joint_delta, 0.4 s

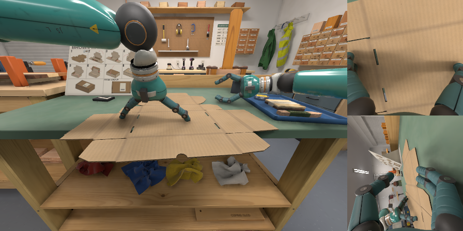R joints 67 44 -33 43 -43 56 -89, 720 -204 906, 49 84 -21, -11 -18 -98, 47, tips 0 -33 146, 12 31 147, -12 31 147. L joints 90 44 -73 104 -120 81 -17, 532 60 850, 36 -2 -93, -13 -99 -3, 126, tips 0 103 125, 12 -101 129, -12 -102 128. Torso joints 440. Base. Head 0 24. Camera 196 0 1012, 91 0 -41, 0 -100 0

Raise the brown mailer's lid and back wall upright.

R501500500499500500500500t500500500i500501500m500499499 L497505497505502486472500t500498501i500499499m500503503 B500500500 E500499
